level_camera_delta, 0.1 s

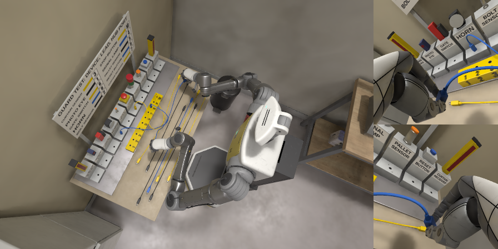R 132 1406 815, -5 98 20, -76 -17 63, 2, tips 16 36 134, 17 61 135, 7 49 68, -11 47 60. L -57 1404 328, -24 96 -14, 97 24 1, 2, tips 16 -38 134, 17 -62 136, 7 -49 68, -11 -47 60. Base. Camera 1580, 10 94 33, 99 -10 0

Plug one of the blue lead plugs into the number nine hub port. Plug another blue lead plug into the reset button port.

R461491519486506514498t504532486i506469483m500500500r500499500 L506493566520490503498t504467485i507533483m500500500r500501500 B500500500
